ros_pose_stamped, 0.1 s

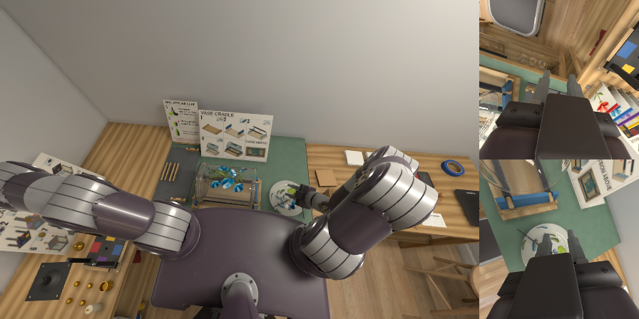R 330 -204 180, 50 50 -70, 86 -20 47, 34. L 93 418 163, 1 0 -100, -17 98 -1, 36. Base. Head 6 60. Camera 7 8 1004, 49 5 -87, 10 -100 0
right_pose: {position: {x: 0.3304, y: -0.2043, z: 0.1799}, orientation: {x: -0.672, y: -0.634, z: -0.384, w: 0.011}}
right_gripper: {position: 0.0337}
left_pose: {position: {x: 0.0931, y: 0.4183, z: 0.1628}, orientation: {x: -0.088, y: 0.996, z: -0.003, w: 0.007}}
left_gripper: {position: 0.0359}
base: {forward: 0.0000, left: 0.0000, turn_left: 0.000}
head: {pan: 0.099, tilt: 1.050}

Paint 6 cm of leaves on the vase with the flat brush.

right_pose: {position: {x: 0.3307, y: -0.2240, z: 0.1657}, orientation: {x: -0.588, y: -0.738, z: -0.326, w: -0.046}}
left_pose: {position: {x: 0.0931, y: 0.4182, z: 0.1628}, orientation: {x: -0.088, y: 0.996, z: -0.003, w: 0.007}}
head: {pan: 0.099, tilt: 1.048}
